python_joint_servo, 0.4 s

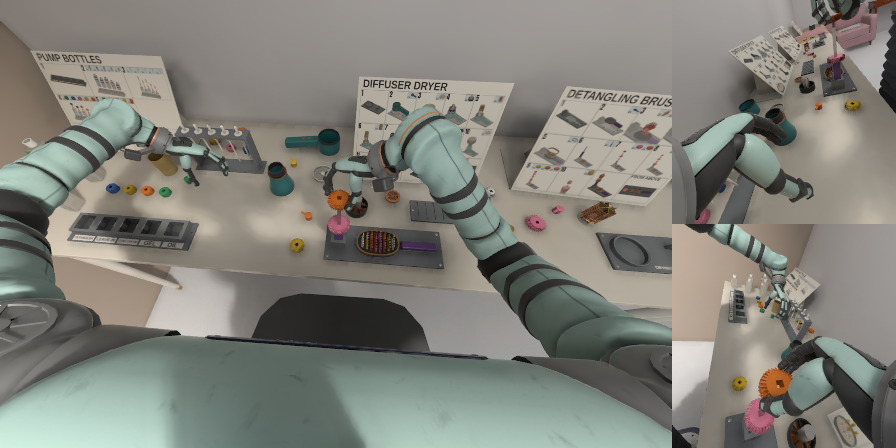R joints 40 20 -29 121 92 -108 63, 360 22 240, -31 26 -91, 66 75 -1, 42, tips 13 10 105, 17 64 105, 3 65 105. L joints 45 66 -45 62 151 -93 -31, 472 379 142, -33 -21 -92, -52 85 -1, 66, tips 12 0 104, 18 -79 105, 4 -78 105. Torso joints 300. Base. Camera 96 6 630, 46 3 -89, 7 -100 0
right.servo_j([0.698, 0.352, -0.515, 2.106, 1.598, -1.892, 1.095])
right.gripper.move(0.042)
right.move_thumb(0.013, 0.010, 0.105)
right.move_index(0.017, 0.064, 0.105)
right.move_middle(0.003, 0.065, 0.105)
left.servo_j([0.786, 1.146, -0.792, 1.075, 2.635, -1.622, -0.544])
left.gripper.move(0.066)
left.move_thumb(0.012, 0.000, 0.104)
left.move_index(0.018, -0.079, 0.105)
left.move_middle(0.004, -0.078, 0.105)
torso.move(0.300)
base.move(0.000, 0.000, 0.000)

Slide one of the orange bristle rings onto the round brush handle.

right.servo_j([0.615, 0.324, -0.527, 2.077, 1.508, -1.841, 0.985])
right.gripper.move(0.027)
right.move_thumb(0.013, 0.031, 0.101)
right.move_index(0.017, 0.051, 0.103)
right.move_middle(0.004, 0.057, 0.103)
left.gripper.move(0.067)
left.move_thumb(0.012, 0.001, 0.104)
left.move_middle(0.004, -0.079, 0.105)
